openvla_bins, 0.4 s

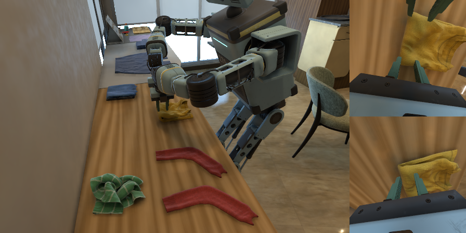R -82 -103 1209, 9 92 38, 98 -15 14, 34. L -62 -43 1113, -1 72 70, 98 -13 15, 34. Base. Camera 1445, -4 -84 -55

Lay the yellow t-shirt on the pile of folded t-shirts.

122 140 134 128 128 128 78 122 139 134 128 128 128 79 128 128 128
